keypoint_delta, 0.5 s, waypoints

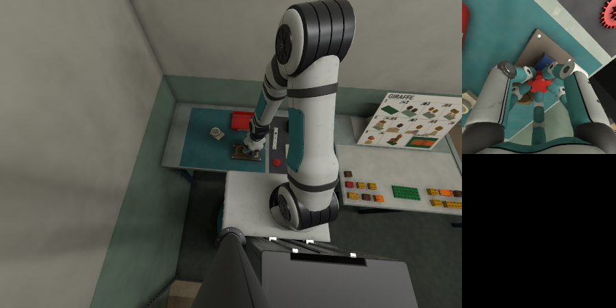R 117 845 368, 0 100 0, -39 0 -92, 24, tips 0 -20 145, 19 -6 145, 12 16 145, -12 16 145, -19 -7 145. Base. Camera 1689, 0 93 37, 100 0 0

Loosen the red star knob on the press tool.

R500499501482500489518500511t500511494i482504490m490486491r510484490l519504489
